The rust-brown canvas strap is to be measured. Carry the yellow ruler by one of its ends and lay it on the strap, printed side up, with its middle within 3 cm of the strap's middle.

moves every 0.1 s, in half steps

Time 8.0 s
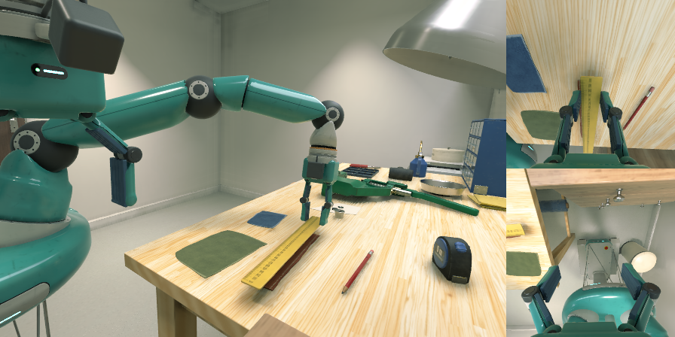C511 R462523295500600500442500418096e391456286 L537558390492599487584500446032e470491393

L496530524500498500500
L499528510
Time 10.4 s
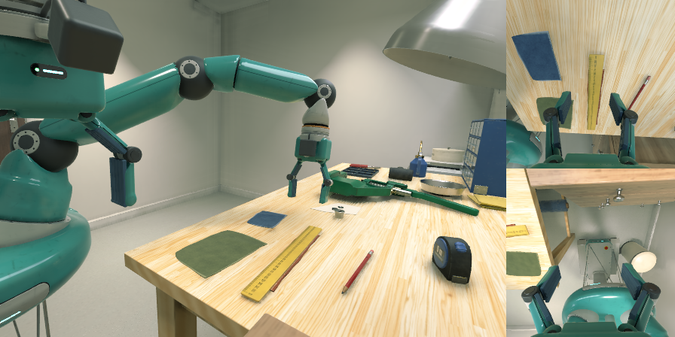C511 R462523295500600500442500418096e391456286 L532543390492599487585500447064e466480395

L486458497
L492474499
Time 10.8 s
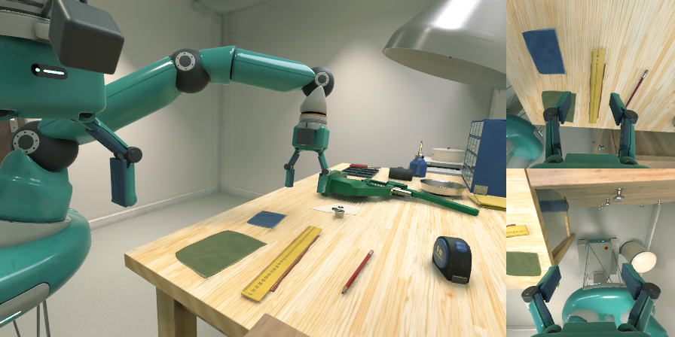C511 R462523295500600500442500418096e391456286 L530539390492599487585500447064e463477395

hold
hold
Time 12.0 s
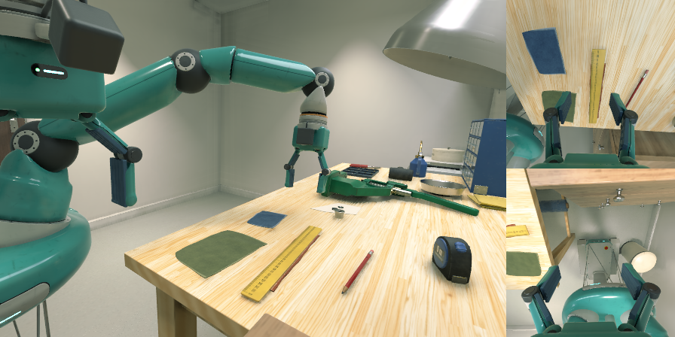C511 R462523295500600500442500418096e391456286 L530539390492599487585500447064e464477395

hold
hold
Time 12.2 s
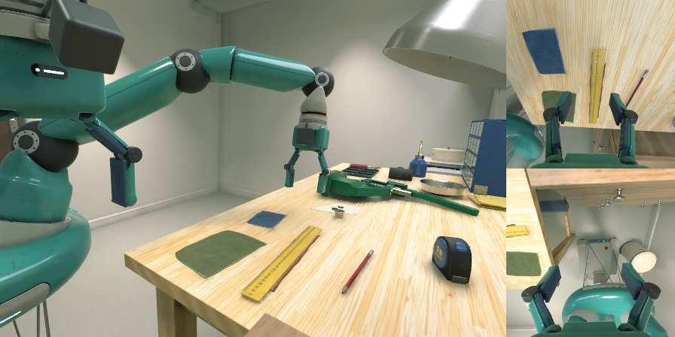C511 R462523295500600500442500418096e391456286 L530539390492599487585500447064e464477395

done
